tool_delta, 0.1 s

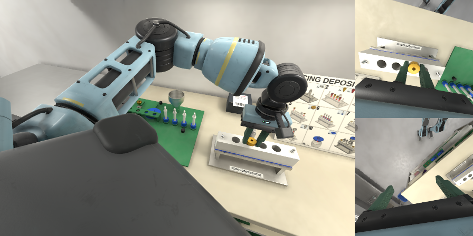R 425 105 -125, 0 100 0, -67 0 75, 110. L 240 368 289, -1 100 -1, -95 0 32, 28. Base. Head 48 43. Camera 1409, 0 68 74, 100 0 0

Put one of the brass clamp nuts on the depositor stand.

R500500500500500500500 L488449494501500484489 B500500500 E500500
